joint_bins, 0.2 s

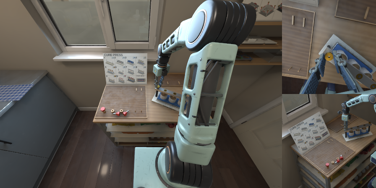R joints 8 30 11 96 -8 53 -20, 545 0 1038, 1 -1 -100, 44 -90 1, 25. Torso joints 428. Base. Camera -2 135 1561, 65 0 -76, 1 -100 0

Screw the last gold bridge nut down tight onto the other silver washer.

115 127 109 128 141 127 202 29 128 128 128 128
